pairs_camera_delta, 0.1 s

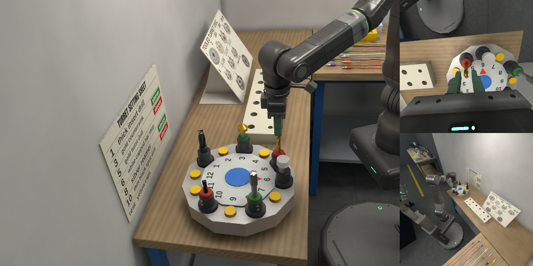R 226 -13 1088, 14 79 60, -23 62 -75, 23. Base. Camera 895, -13 -79 -60

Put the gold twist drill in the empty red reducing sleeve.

position x=-11 y=-22 z=-29 rotation rx=+0.0 ry=+0.1 rz=-0.1 | base forward=+0 left=+0 turn_left=+0.0
